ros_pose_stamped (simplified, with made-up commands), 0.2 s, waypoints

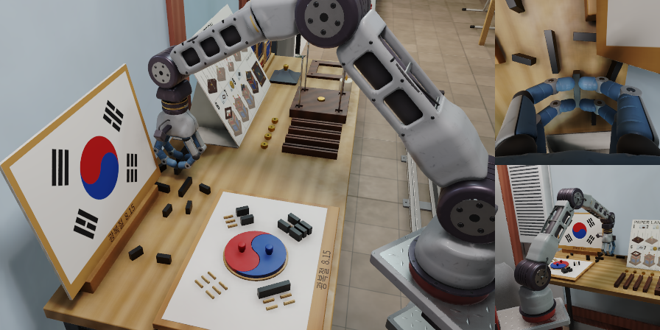R 688 -527 34, 0 0 -100, 66 -75 0, 4, tips 18 -11 131, 18 10 131, -18 10 131, -18 -11 131. Base. Camera 1004 362 666, -41 -72 -57, -87 49 0
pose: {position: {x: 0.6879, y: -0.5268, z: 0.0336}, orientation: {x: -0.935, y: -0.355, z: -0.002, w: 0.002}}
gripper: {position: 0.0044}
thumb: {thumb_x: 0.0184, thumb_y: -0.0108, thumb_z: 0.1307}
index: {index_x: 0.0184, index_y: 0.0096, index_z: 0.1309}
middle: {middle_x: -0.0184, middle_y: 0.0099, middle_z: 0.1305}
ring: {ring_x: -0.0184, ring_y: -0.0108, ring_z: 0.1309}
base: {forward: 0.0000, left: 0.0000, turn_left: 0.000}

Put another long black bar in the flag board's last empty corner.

pose: {position: {x: 0.6859, y: -0.5037, z: 0.0598}, orientation: {x: -0.933, y: -0.359, z: -0.001, w: 0.002}}
gripper: {position: 0.0000}
thumb: {thumb_x: 0.0184, thumb_y: -0.0076, thumb_z: 0.1288}
index: {index_x: 0.0184, index_y: 0.0039, index_z: 0.1278}
middle: {middle_x: -0.0184, middle_y: 0.0051, middle_z: 0.1275}
ring: {ring_x: -0.0184, ring_y: -0.0057, ring_z: 0.1279}
base: {forward: -0.0001, left: -0.0002, turn_left: 0.000}
